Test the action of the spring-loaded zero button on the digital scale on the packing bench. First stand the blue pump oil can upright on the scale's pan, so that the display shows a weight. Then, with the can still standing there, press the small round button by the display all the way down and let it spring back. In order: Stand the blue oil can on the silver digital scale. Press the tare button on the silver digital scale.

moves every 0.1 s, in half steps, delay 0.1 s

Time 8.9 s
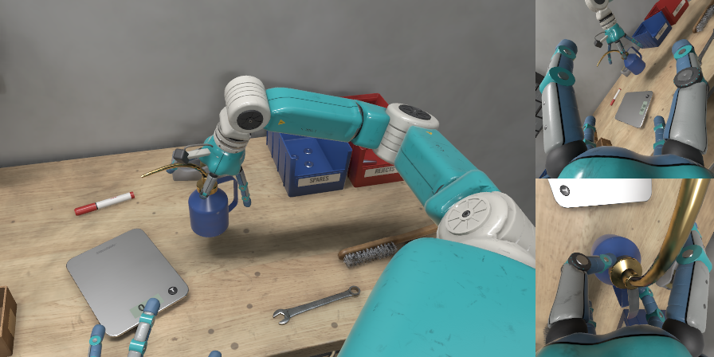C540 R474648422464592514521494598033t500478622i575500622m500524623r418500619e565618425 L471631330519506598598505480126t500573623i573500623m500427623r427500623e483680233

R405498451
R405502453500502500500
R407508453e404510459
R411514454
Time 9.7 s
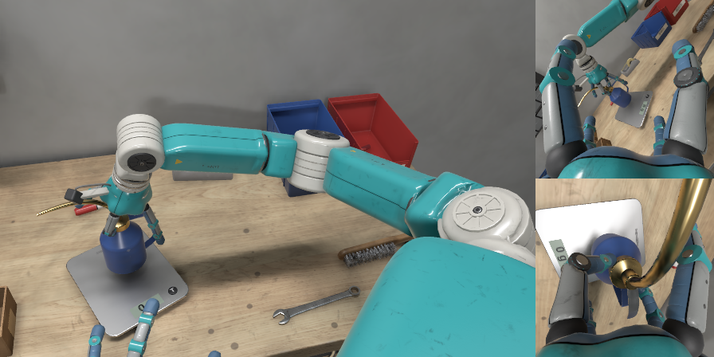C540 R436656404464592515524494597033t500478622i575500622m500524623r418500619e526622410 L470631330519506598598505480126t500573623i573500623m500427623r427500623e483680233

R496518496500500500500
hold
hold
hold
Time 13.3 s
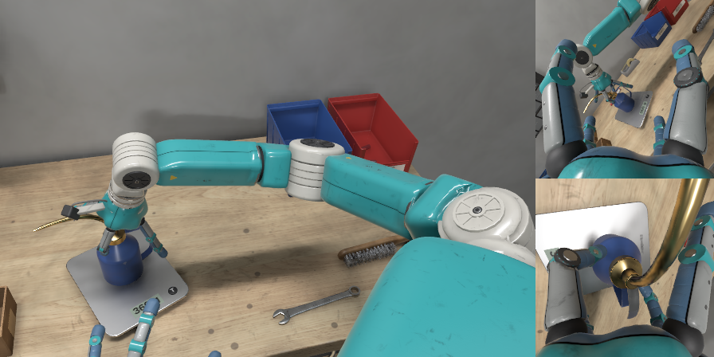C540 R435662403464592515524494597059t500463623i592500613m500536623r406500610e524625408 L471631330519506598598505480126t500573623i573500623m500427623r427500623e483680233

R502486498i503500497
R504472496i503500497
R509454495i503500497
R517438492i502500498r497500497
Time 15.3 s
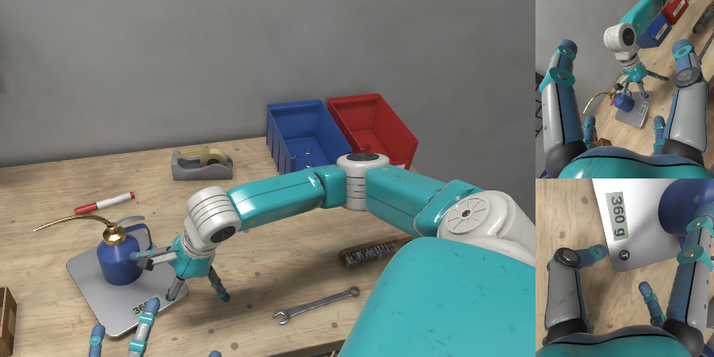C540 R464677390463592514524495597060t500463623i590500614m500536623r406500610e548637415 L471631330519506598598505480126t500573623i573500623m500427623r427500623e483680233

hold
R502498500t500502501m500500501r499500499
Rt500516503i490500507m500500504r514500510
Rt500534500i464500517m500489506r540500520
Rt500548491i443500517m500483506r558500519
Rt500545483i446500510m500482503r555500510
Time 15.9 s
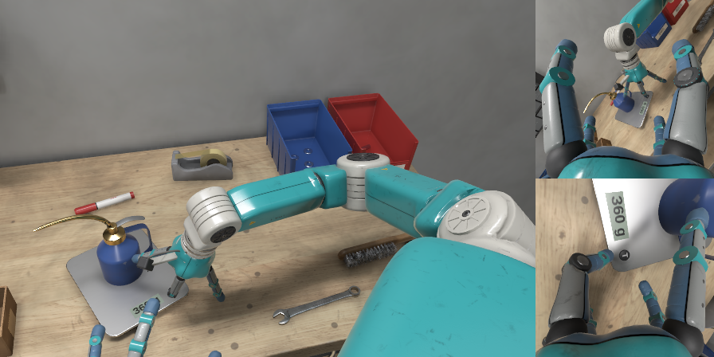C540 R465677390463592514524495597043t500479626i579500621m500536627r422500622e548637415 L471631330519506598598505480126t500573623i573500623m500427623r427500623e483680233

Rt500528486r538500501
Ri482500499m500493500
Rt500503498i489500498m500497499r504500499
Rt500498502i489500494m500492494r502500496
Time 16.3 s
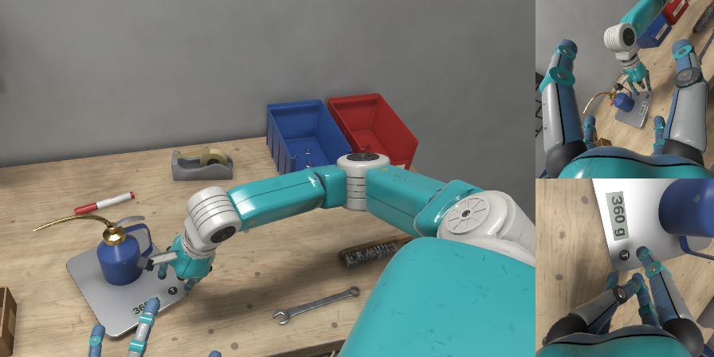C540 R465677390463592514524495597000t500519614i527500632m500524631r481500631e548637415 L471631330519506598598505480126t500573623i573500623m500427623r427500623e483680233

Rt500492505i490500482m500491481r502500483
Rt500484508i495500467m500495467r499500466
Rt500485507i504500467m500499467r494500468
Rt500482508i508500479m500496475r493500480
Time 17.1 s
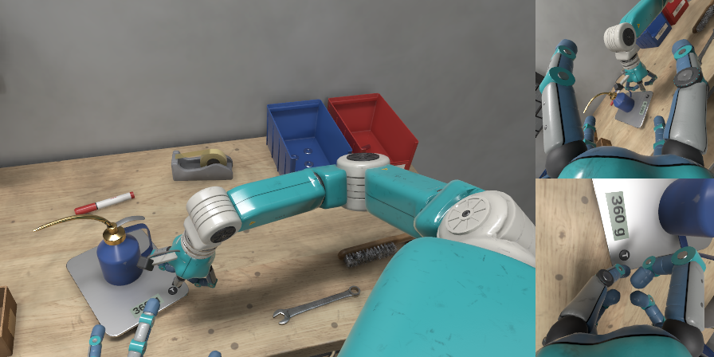C540 R465677390463592514524495597005t500500622i518500592m500519592r482500594e548637415 L471631330519506598598505480126t500573623i573500623m500427623r427500623e483680233

R498502500m500500499
R496506502r500500499
R496508502
R496506502
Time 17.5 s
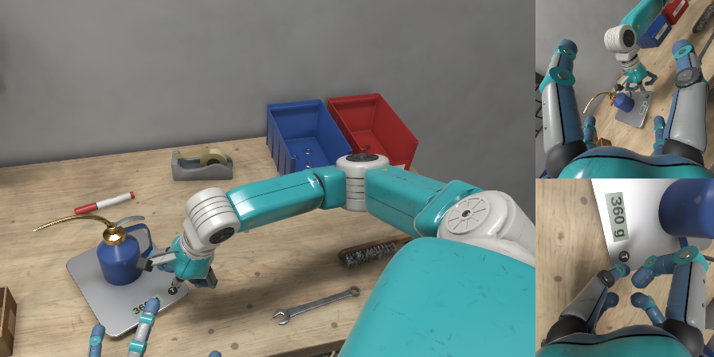C540 R464678390463592514524495597006t500500623i519500591m500520591r480500591e548637415 L471631330519506598598505480126t500573623i573500623m500427623r427500623e483680233

R498506502
R498506502e501510494
R496508502
R496506502
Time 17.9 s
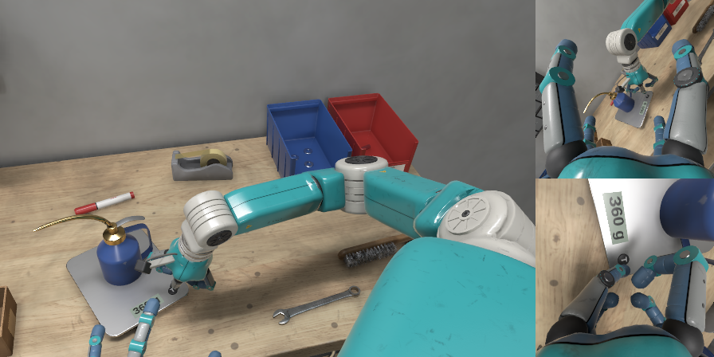C540 R463680391463592514524495597006t500500623i519500591m500520591r480500591e547638414 L471631330519506598598505480126t500573623i573500623m500427623r427500623e483680233

R496506502
R496506502
R498508502
R498506502
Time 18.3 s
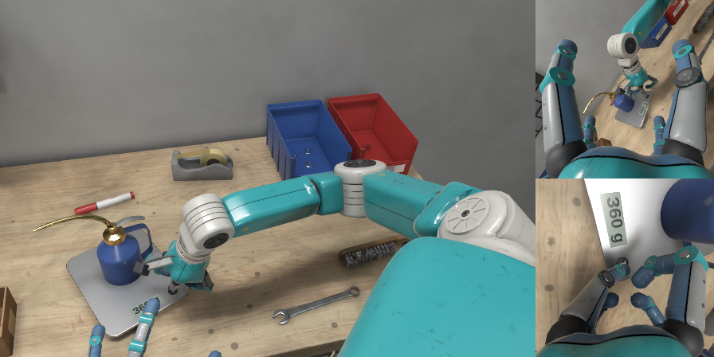C540 R462682391463592514524495597006t500500623i519500591m500520591r480500591e547639413 L471631330519506598598505480126t500573623i573500623m500427623r427500623e483680233

R498506500
R498506500
R498508502
R498506502
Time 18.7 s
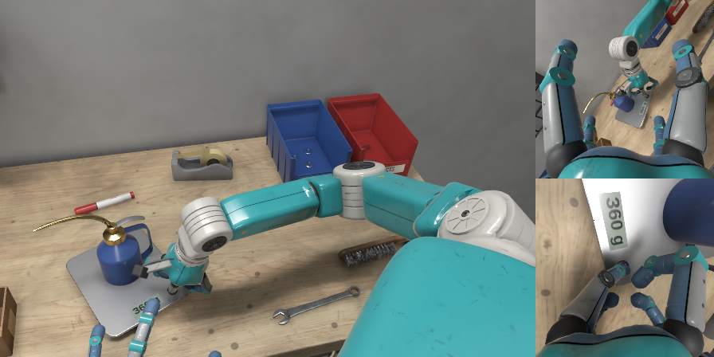C540 R461684392463592514524495597006t500500623i519500591m500520591r480500591e547640413 L471631330519506598598505480126t500573623i573500623m500427623r427500623e483680233

R500506500
R502504498
R502504498
R502506500t500499500
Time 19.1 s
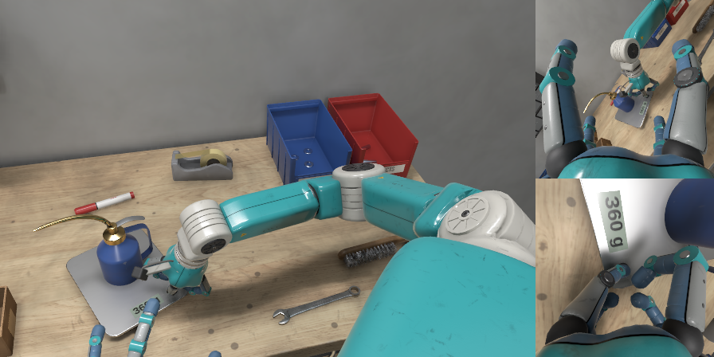C540 R461685392463592514524495597005t500501623i519500591m500520591r480500591e547641412 L471631330519506598598505480126t500573623i573500623m500427623r427500623e483680233

R502506500
R500498500500500500500
Rt500498501
R502498500t500497501
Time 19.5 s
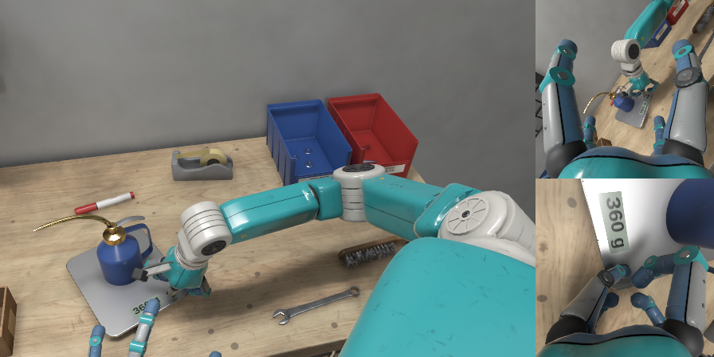C540 R461686391463592514524495597005t500501622i519500591m500520591r480500591e547641412 L471631330519506598598505480126t500573623i573500623m500427623r427500623e483680233

R502498500
Rt500497502
Rt500498502
hold
R502488498
R504474498
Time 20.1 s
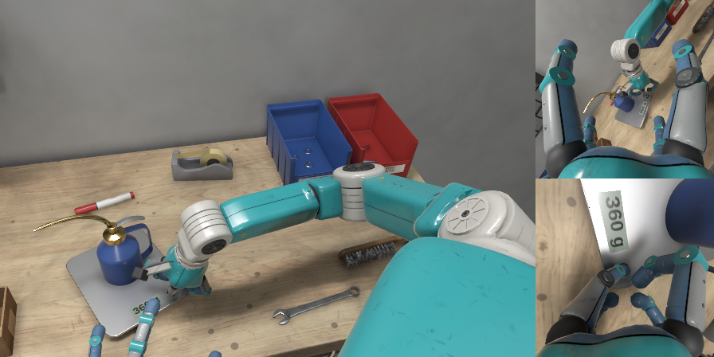C540 R461685392463592514524495597006t500501623i519500591m500520591r480500591e547641412 L471631330519506598598505480126t500573623i573500623m500427623r427500623e483680233

R510452497
R517430494t500501500
R523416490t500501499
R527414489
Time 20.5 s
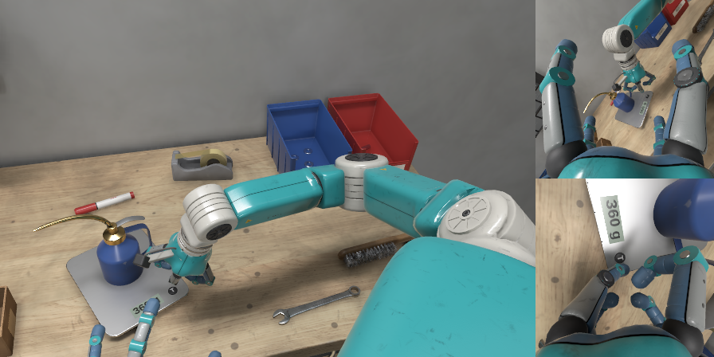C540 R464674391463592514524495597007t500499624i519500591m500520591r480500591e547637415 L471631330520506598598505480126t500573623i573500623m500427623r427500623e483680233

R527422489
R523438490
R515462494
R506484497
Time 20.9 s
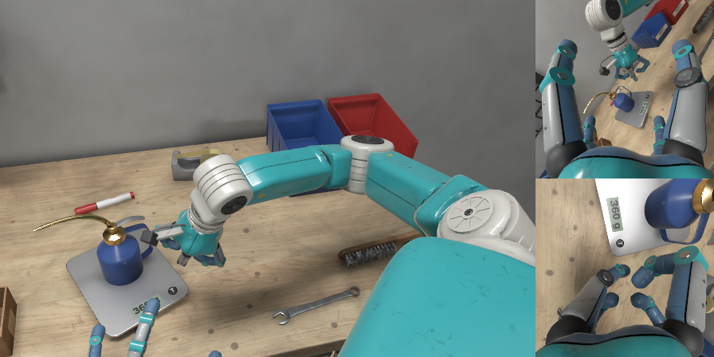C540 R469660389463592514524495597006t500500623i519500591m500520591r480500591e548629418 L471631330520506598598505480126t500573623i573500623m500427623r427500623e483680233

hold
hold
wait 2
Rt500494502i501500505m500501505r499500505
Rt500474507i511500521m500511521r489500521
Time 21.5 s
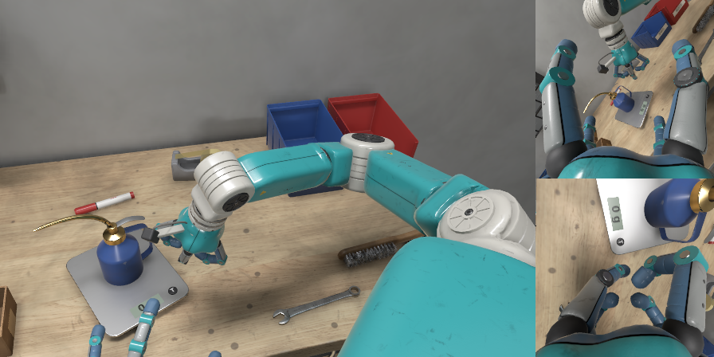C540 R469659389463592514524495597007t500500623i519500591m500520591r480500591e548629418 L471631330519506598598505480126t500573623i573500623m500427623r427500623e483680233

Rt500453507i533500532m500533532r467500532
Rt500442499i547500525m500547525r453500525
Rt500458495i541500510m500541510r459500510
Rt500473493m500523500
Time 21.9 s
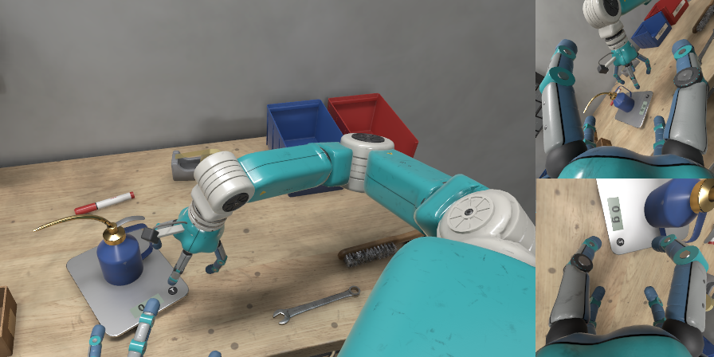C540 R469659389463592514524495597099t500445629i557500625m500557625r442500625e548629418 L471631330519506598598505480126t500573623i573500623m500427623r427500623e483680233

Ri510500498
Rm500503499r497500499
Rt500498499
Rm500501500r499500500
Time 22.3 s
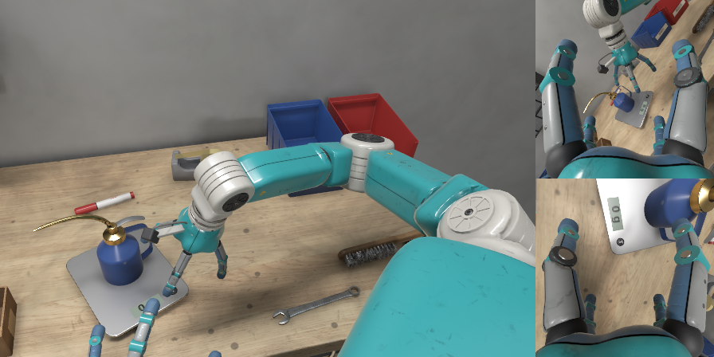C540 R469659388463592514524495597126t500428624i573500623m500572623r428500623e548629418 L471631330519506598598505480126t500573623i573500623m500427623r427500623e483680233

hold
hold
hold
hold
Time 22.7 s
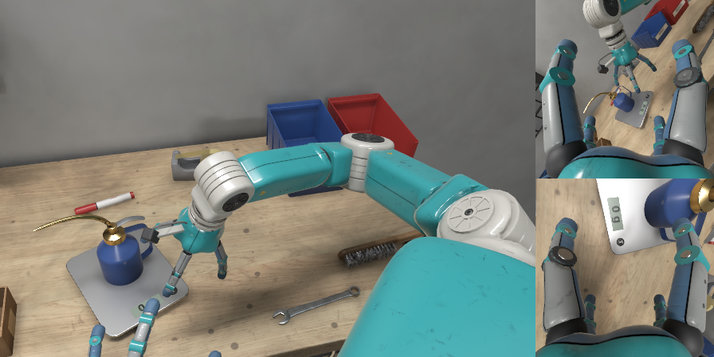C540 R469659388463592514524495597126t500427623i573500623m500573623r427500623e548629418 L471631330519506598598505480126t500573623i573500623m500427623r427500623e483680233

hold
hold
hold
hold
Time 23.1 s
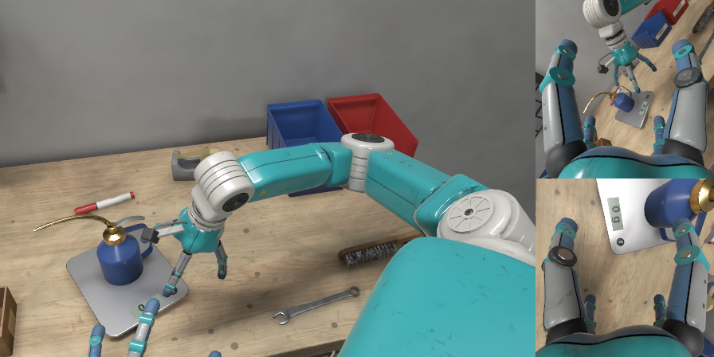C540 R469659389463592514524495597126t500427623i573500623m500573623r427500623e548629418 L471631330519506598598505480126t500573623i573500623m500427623r427500623e483680233

done
